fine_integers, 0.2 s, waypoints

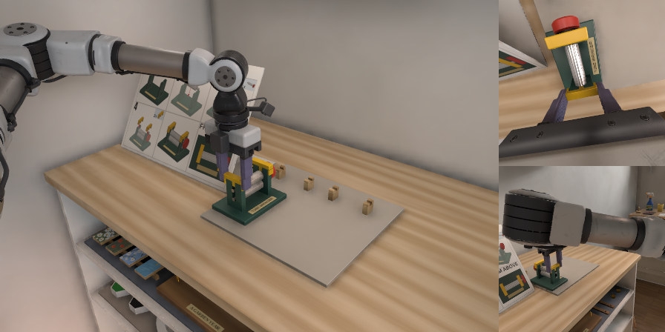R 700 -70 91, 0 0 -100, -13 -99 1, 53. Base. Camera 114 -529 520, 72 51 -47, 57 -82 -3
69988,-7014,9114,31295,-2112,-47,5312,0,0,0

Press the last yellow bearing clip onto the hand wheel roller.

69993,-7014,9311,31289,-2092,-173,6912,-15,7,1
